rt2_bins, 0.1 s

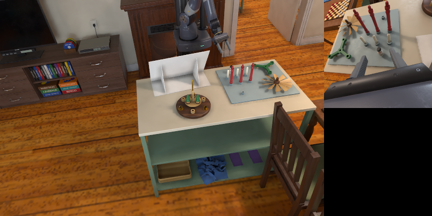R 404 207 173, 74 22 -64, 26 -97 -3, 61. Base. Camera 1978 -354 1112, -75 2 -67, 12 99 -11

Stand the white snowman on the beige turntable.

0 134 131 114 125 130 127 114 128 128 128
